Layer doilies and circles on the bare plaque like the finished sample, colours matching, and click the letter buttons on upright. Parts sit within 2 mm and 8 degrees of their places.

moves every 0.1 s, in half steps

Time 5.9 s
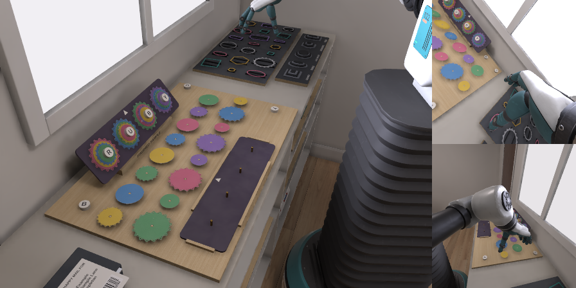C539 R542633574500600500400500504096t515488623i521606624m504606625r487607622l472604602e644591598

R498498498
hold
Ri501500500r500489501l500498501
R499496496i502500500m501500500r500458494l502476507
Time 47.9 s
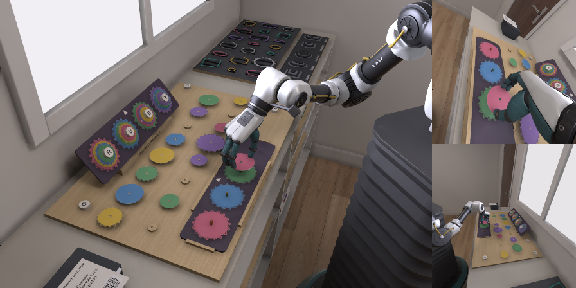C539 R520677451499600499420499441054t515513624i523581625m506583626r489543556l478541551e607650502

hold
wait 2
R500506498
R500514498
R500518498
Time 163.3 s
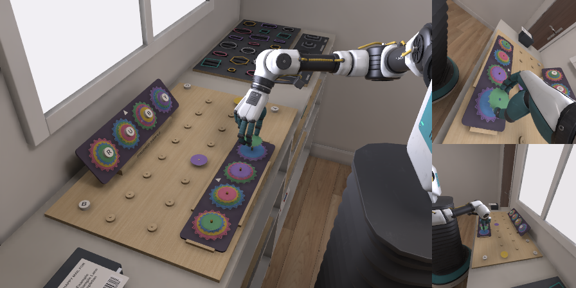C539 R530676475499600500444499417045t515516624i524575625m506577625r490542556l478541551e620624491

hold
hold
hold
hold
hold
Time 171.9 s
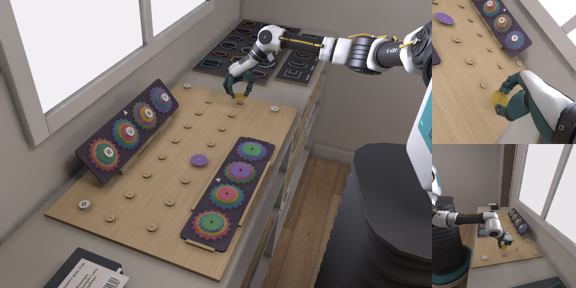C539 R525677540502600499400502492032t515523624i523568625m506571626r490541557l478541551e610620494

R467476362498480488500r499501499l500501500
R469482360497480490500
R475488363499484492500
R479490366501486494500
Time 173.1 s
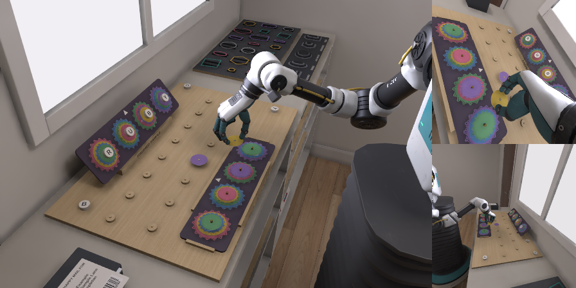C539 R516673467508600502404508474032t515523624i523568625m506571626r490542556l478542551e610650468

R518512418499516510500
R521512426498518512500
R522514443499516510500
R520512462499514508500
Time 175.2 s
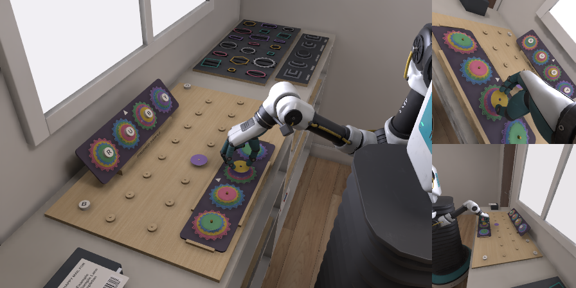C539 R520682451499600500401499488032t515523624i523568625m506571626r490542556l478542551e617662441

R500516498
hold
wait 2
Rm500494498r500501500
Rt500504500i500501500m500498499r500500502l500499501
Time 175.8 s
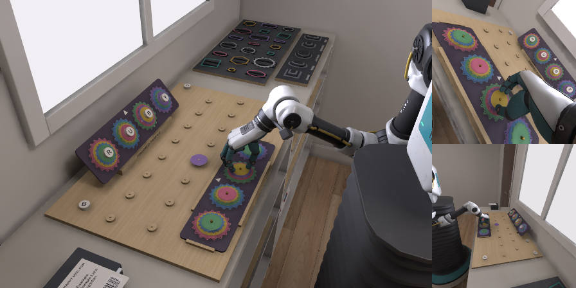C539 R520685451499600500401499488032t515523624i523568625m506571626r490542556l478542551e618662440

Rt500495500i500508500m500505499r500498506l501499502
Rt500490501i500513501m500510500r500498505l501498507
Rt500488500i500513500m500511500r500499507
Rt500493500i500507500m500507500
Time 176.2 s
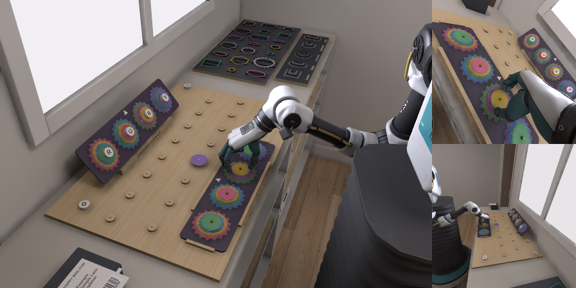C539 R520685451499600500401499488046t515517625i523578626m506578625r490541561l479540556e618662440

Ri500502500m500502500r500499503l500499502
Rr500500502l500500501
hold
R500492498
R500484498
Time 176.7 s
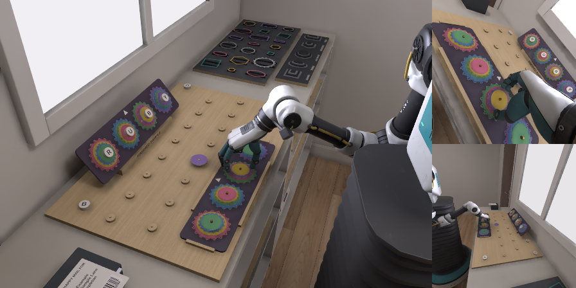C539 R520684451499600500401499488055t515512624i523582626m506582625r490540566l478539559e618662440

R498470498
R494462499500502502500
R477462509500510500500
R455470518500520500500
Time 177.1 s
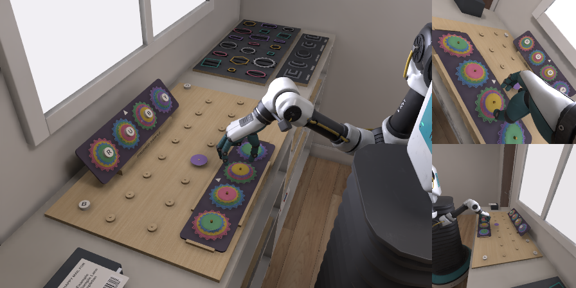C539 R519679451498600500400498491055t515512624i523582626m506582625r490540566l478539559e615662442

R429482528500530500500
R412494534500536500500
R402504538500540500500
R402510538502542500500
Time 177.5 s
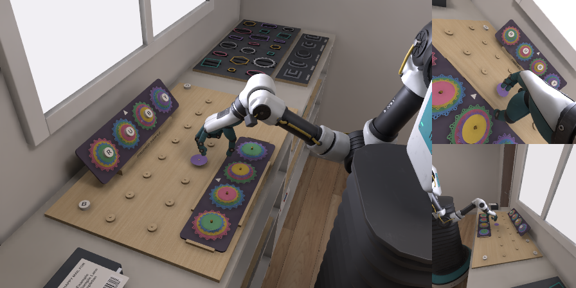C539 R503677458498600499401499513055t515512624i523582626m506582625r490540566l478539559e598662437

R419514533502536500500
R440516524502526500500
R468524514502514500500
R490532503
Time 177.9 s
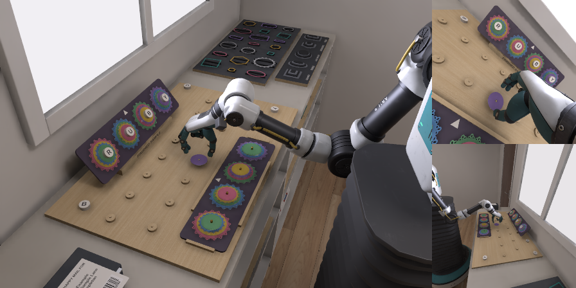C539 R490682464499600500405499531055t515512624i523582626m506582625r490540566l478539559e586659433

R502532498
R505524497
R502514498
R500508498
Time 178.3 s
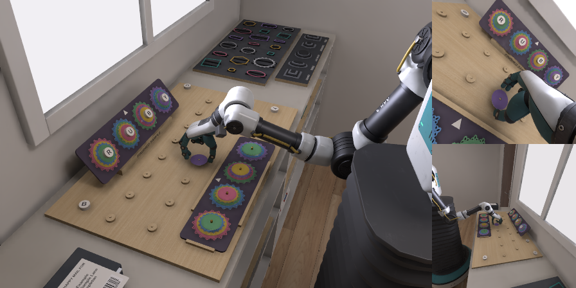C539 R491687463499600501405499531055t515512624i523582626m506582625r490540566l478539559e587660432

hold
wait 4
R502496498
R504496499
hold
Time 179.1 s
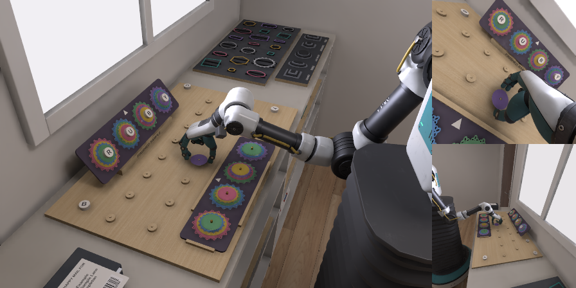C539 R491687464499600501405499531055t515512624i523582626m506582625r490540566l478539559e587660432

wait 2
Rt500506500i500494500m500494500
Rt500512500i500488500m500488500
R500496498t500512500i500488500m500488500
Rt500501500i500499500m500500499
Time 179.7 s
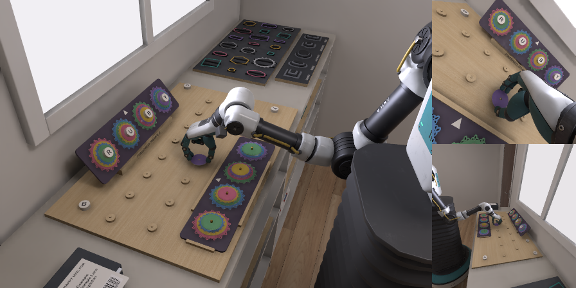C539 R491687464498600501405498531037t515520624i523572626m506572625r490540566l478539559e588660432

Rt500506499i500497499m500498499r500500499
Rt500508499i500496499m500495499r500500497l501500497
Rt501509498i500494499
Rm500494499r500500497
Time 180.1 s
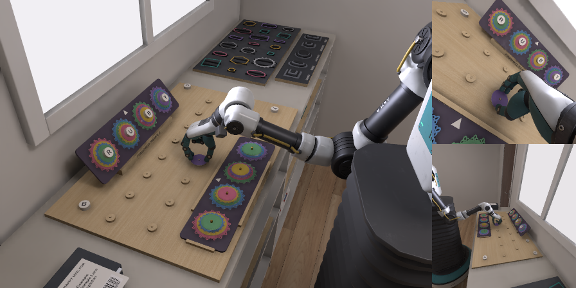C539 R491687464499600501405499531032t515524624i524570625m506572625r490540564l479540558e587660432

Rt501508498r500500497l501501498
R500498498l501501498
R500496498r500500497l500500498
R500492498l500500498
R500486498t500505500i500498500m500496499r500501497l500500498
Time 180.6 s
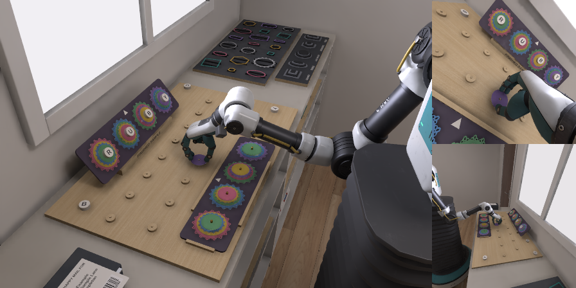C539 R491687464499600501405499531032t515524624i524569625m506572625r490540560l479540554e587660432

R500476498l500501498
R504466499500502502500t500505499
R523452505500510502500r500501499
R549448511500520500500
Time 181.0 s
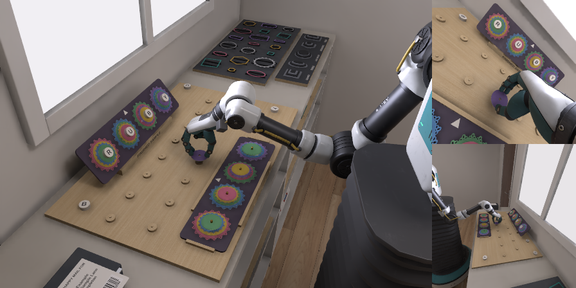C539 R492681464498600500406498533032t515523624i524569625m506572626r490541558l478541552e587660433

R576454519500532500500
R594468523500540500500t500506499r500501499
R603482527500544498500t500507499m500495499
R603492527500546498500t500508498i499497499m500495498l500501499
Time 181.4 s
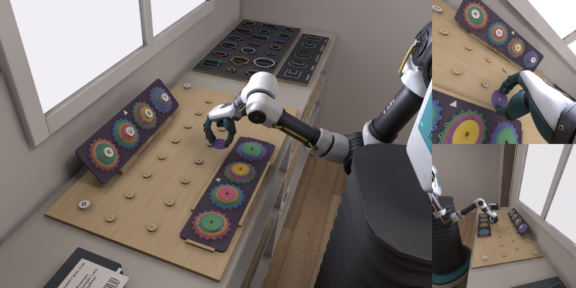C539 R506675468498600501415498552032t515523624i524569625m506572626r490542557l478541552e599662436

R603502527500546498500
R599508526500544498500r500501499
R584510522500536500500
R560510517500526500500
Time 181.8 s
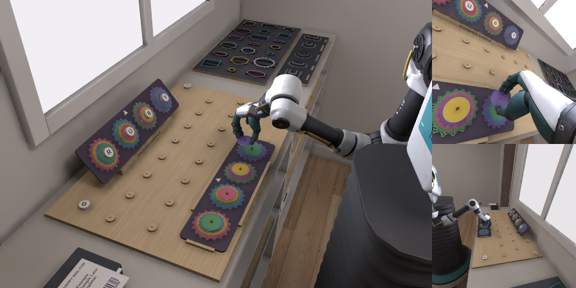C539 R525676473498600501433498575032t515523624i524569625m506572625r490543556l478542551e614663439

R533508507500514498500t501507499i500498500m500496499
R512504502500506498500t500505499i500499500
Rr499499501l501499501
R498498498
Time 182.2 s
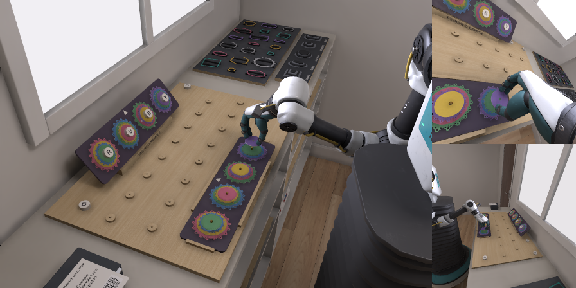C539 R531677475498600501441498580032t515523624i524569625m506572625r490543556l478542551e618662440

hold
hold
hold
R498498498
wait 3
R500508500501500504500
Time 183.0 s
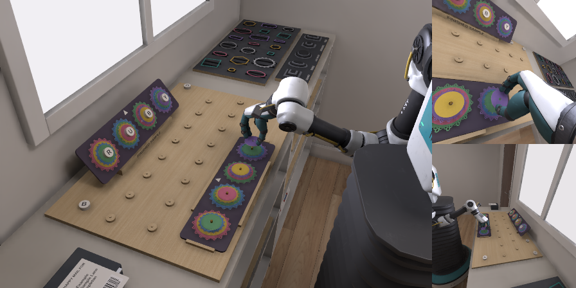C539 R531677475499600501440498580032t515523624i524569625m506572625r489542557l479541552e618662440

R500516500501500508500
R502520500501500508500
R502516498
R500516498
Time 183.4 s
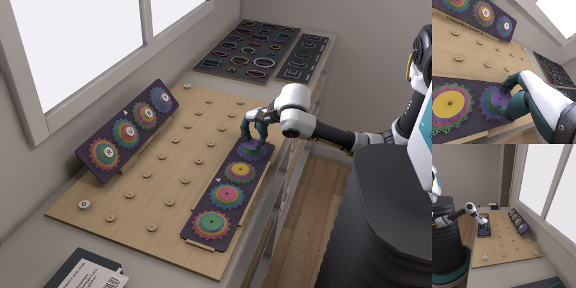C539 R531681475494600502441495580032t515523624i524569625m506572625r489542557l479541552e622662440

R498516498500500502500
R498516498
R500516498
hold
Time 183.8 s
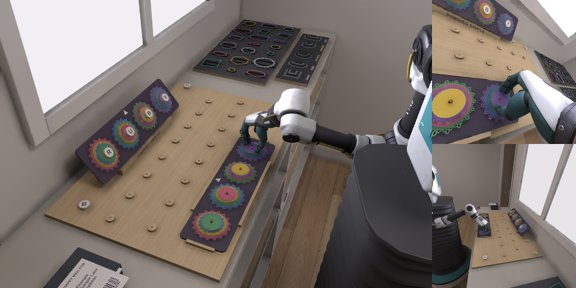C539 R531684475494600501441495580032t515523624i524569625m506572625r489542557l479541552e624662439

hold
Rt500506500i500498500
Rt500507499
Rt501508498i499497499m500495498r500501499l500501499
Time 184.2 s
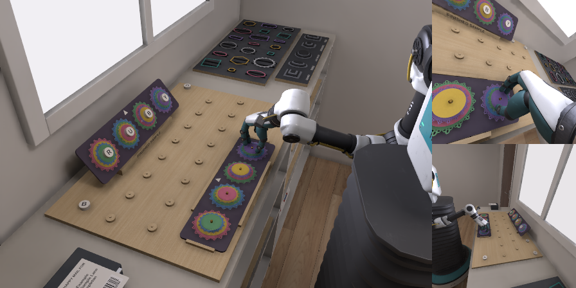C539 R531685475493600501441495580032t515524624i524569625m506572625r489542557l479541552e624662439

R498502498t500507498i499498499m500496498r500501500l500501500
Rt500501500i500503500m500500499r501498503l501499503
Rt500494500i500508500m500505500r501496505l501497505
Rt500491501i500509501m500507501r500499504l501497505
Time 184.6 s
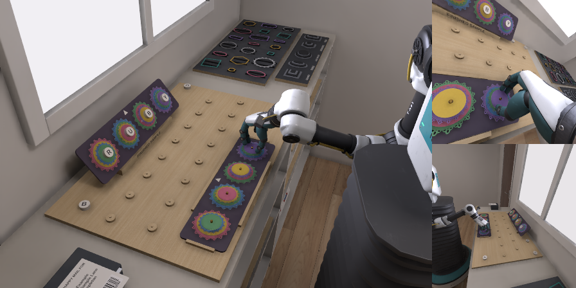C539 R531685475493600501441495580034t515523624i524572625m506573625r490540560l479540554e624662439

Rt500490501i500508501m500507501r500500503l500499505
Rt500492500i500503500m500503500r500500502
Rt500495500m500502500r500500502
Rt500499500r500500502
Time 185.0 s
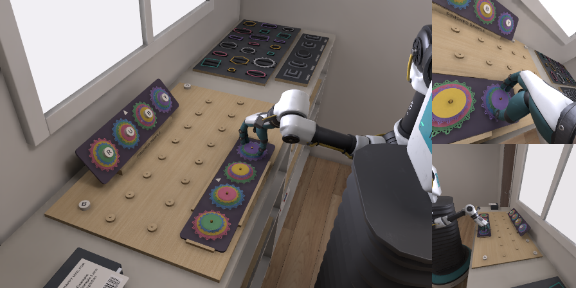C539 R531685475494600501441495580052t515513624i524579625m506579625r490540564l479539559e624662439

R500492498t500501500m500499500r500500502
R500486498t500502500m500499500r500500502
R498476500
R498466500
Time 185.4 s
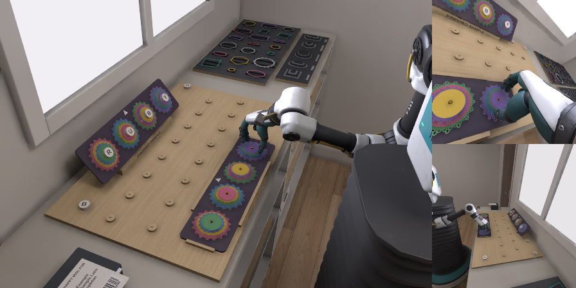C539 R531683475494600501441495580050t515514624i524579625m506579625r490540566l479539559e624662440

R504460513500508498500
R517458539500524498500
R530464571500544498500
R542476599500558498500
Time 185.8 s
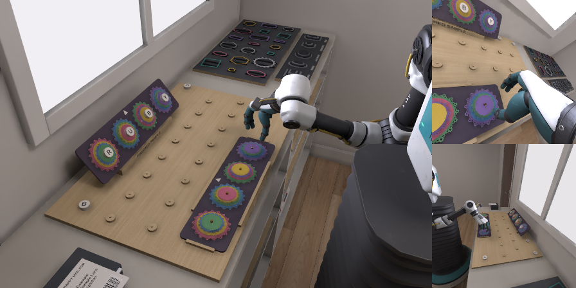C539 R535676485495600502457496590050t515514624i524579625m506579625r490540566l479539559e623659449

R550488614501568496500
R553494621501572496500
R551500620501574496500
R549506620501572496500
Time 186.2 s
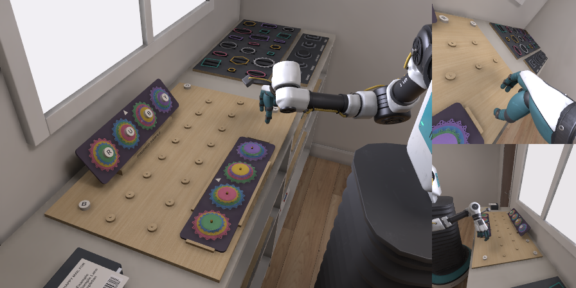C539 R544675505498600503496496600050t515514624i524579625m506579625r490540566l479539559e625646472

R549512620498572498500
R551518620498572498500
R547522608500564498500
R536524584500552498500
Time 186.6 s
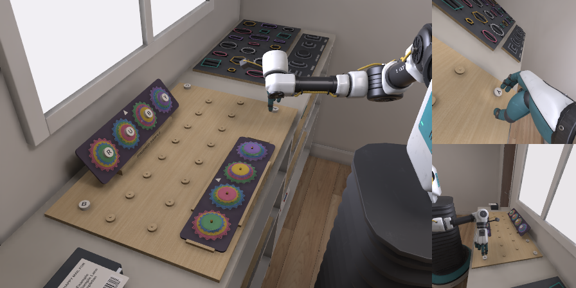C539 R555680531501600502546497589050t515514624i524579625m506579625r490540566l479539559e622635483

R525518554500534498500
R511508522500516500500
hold
hold
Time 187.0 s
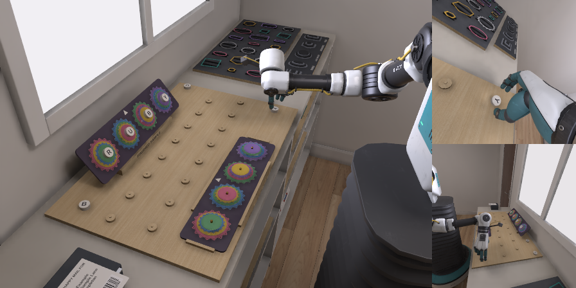C539 R557682536501600502555498583050t515514624i524579625m506579625r490540566l479539559e618635484

hold
R500512498t500505500i500495500m500495500
R500526500
R500532500t500505500i500495500
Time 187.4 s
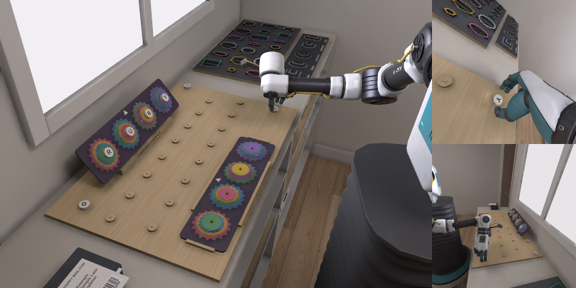C539 R557685536501600502555498583041t515518624i524575625m506574625r490540566l479539559e618637482

R498526498t500505499m500497499
R500516498t501519496i499491498m500491497r500500498l500500498
R500508498t500506499i500496499m500496499r499500500l501500500
Rt500495501i500502500m500503501r500500501l500500501
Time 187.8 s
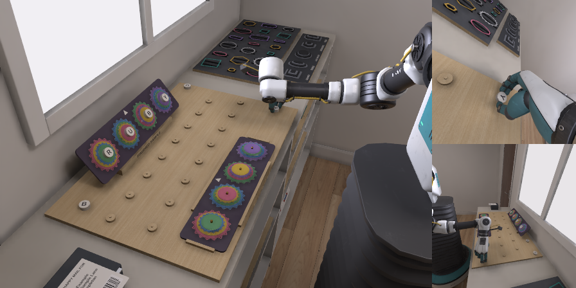C539 R557689536501600502555497583025t516529623i523569624m506569624r490540565l479539559e617639480

Rt499489502i501505501m500506502
Rt499489502m500504501
Rt499490501
Rt499491501
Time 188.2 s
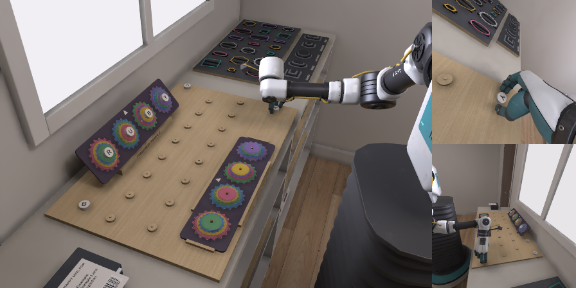C539 R557688536501600502555497583035t515523624i524573625m506574625r490540566l478539560e617639480

Rt500502501i500490500m500490500
hold
Rt500504500i500495500m500495500
Rt500505500i500497500m500497500
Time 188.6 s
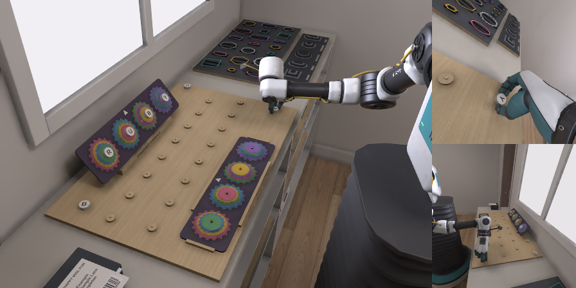C539 R557688536501600502555498584026t515524625i524565625m506565625r490540566l478539560e617639480

Rt500505500
Rt500506500
R502502498t500505499i499498499m500498499
Rt501510497i499496499m500496498r500500498l501500498
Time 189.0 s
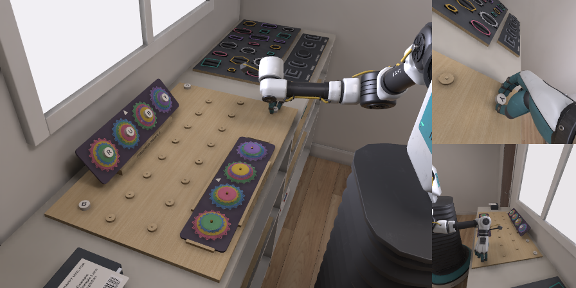C539 R557688536501600502555498584023t515525625i524563625m506564625r490540566l478539560e617639480

Rt501516495i499494498m500494497r500500497
Rt502517496l501500497
Ri499494498m500494498r500500497l501500497
Rr500500497
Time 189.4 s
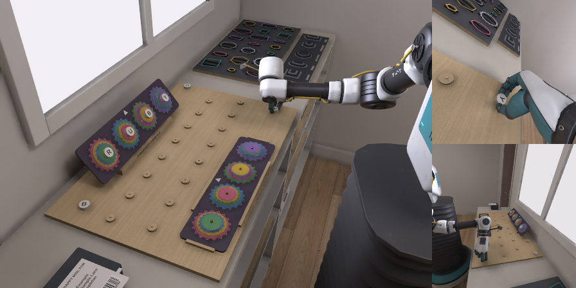C539 R557688535501600502555498584021t515526624i524562625m507563624r490540562l479539556e617639480

R502498498t501515496r500500497l500500498
R502494498r500500497l500500498
R502486498
R500472498r500500497l500501498
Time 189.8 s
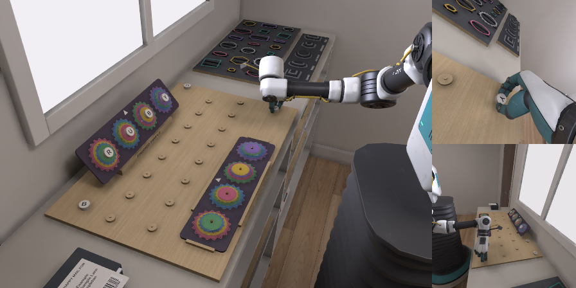C539 R557687536501600502555498583021t515527624i524562625m507563625r491540559l479539554e617639480

R497460492496492497500
R491448480485478494500
R484446467471462488500m499494498r499501499l500501499
R478450456462446486500
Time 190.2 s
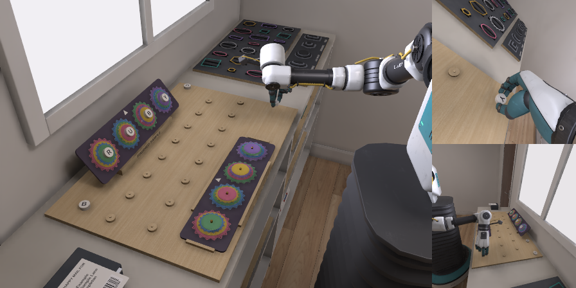C539 R555678531507599491540506591021t515527624i524563625m506563625r490541557l479541552e619632486

R475462448456436486500
R473474446455432488500r500501499l500501499
R475484446457430490500
R475490446458428494500
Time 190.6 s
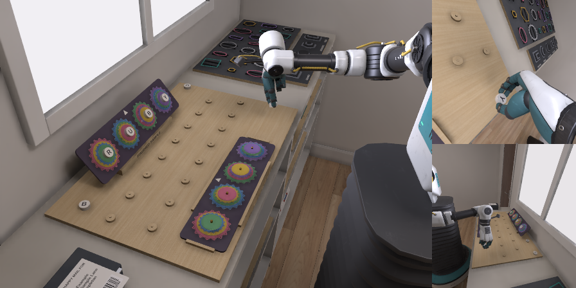C539 R552674522522593472504528596021t515527624i524563625m506563625r490541556l478542551e620624492

R478492444460426496500r500502499
R480492445464426499500
R481492447467426501500
R481492449467424503500
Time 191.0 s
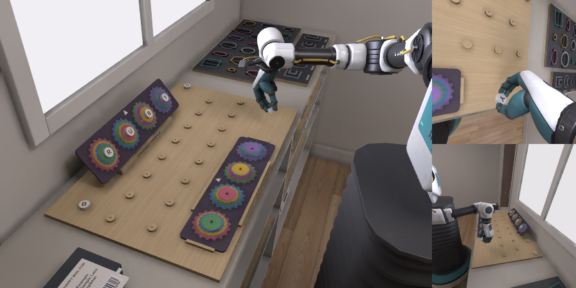C539 R548673510542584465456552573021t515527624i524563625m506563625r490543556l478542551e619620494

R481494449469422506500
R481494451470422510500
R481496451472422514500
R482496453473422516500
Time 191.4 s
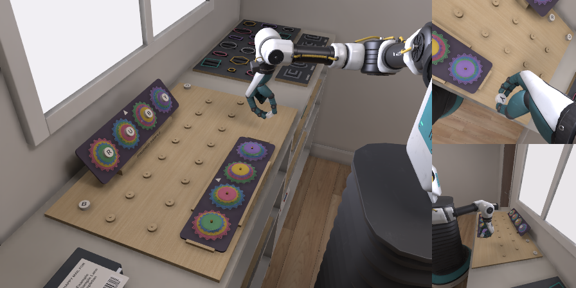C539 R545672501553581474425559530021t515527624i524563625m506563625r490543556l478542551e618621493

R482496453477424519500
R482496453479424521500
R480498453478424525500
R480500453478422527500
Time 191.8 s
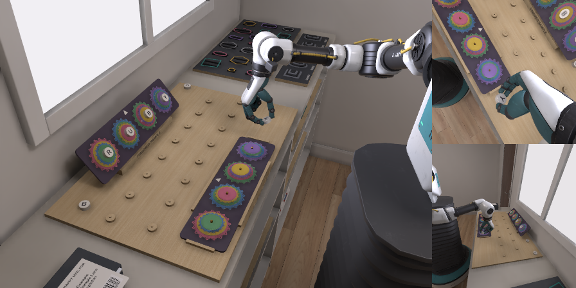C539 R541673493550586489414548480021t515527624i524563625m506563625r490543556l478542551e617622493

R478500454482424530500
R478500454483426534500
R478500454483428536500
R479502452482428538500
